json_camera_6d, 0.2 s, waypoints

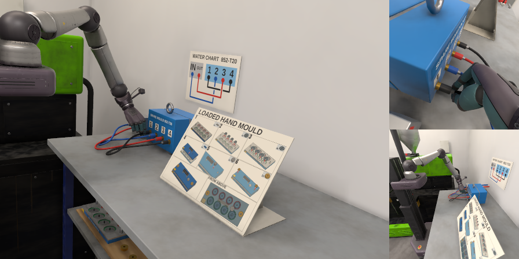R -251 19 1494, 15 85 50, 60 33 -73, 0, tips 8 44 121, 16 54 126, 7 45 63, -10 43 56, -22 42 51. Base. Camera 464, 11 -96 -24
{"arm": {"position": [-0.251, 0.019, 1.494], "rotation": [0.790, -0.407, 0.459, 0.595, 0.331, -0.732], "gripper": 0.000, "thumb": [0.008, 0.044, 0.121], "index": [0.016, 0.054, 0.126], "middle": [0.007, 0.045, 0.063], "ring": [-0.010, 0.043, 0.056], "little": [-0.022, 0.042, 0.051]}, "base": [0.000, 0.000, 0.000]}

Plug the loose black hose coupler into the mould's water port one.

{"arm": {"position": [-0.253, 0.017, 1.493], "rotation": [0.782, -0.420, 0.461, 0.605, 0.334, -0.722], "gripper": 0.000, "thumb": [0.019, 0.074, 0.106], "index": [0.024, 0.016, 0.103], "middle": [0.007, 0.045, 0.063], "ring": [-0.010, 0.044, 0.056], "little": [-0.021, 0.042, 0.051]}, "base": [0.000, 0.000, 0.000]}
